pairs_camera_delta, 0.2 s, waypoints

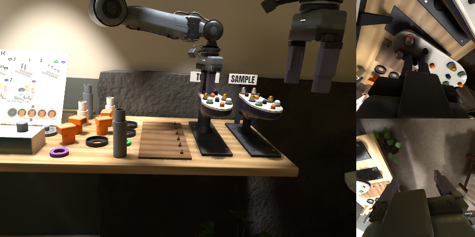R 240 -71 522, -6 96 27, 8 28 -96, 94. L 105 -104 1010, -6 96 28, 52 27 -81, 20. Base. Camera 345, 6 -96 -27

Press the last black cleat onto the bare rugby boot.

R: position x=+0 y=+0 z=+0 | L: position x=+0 y=-6 z=-2 grip=+8
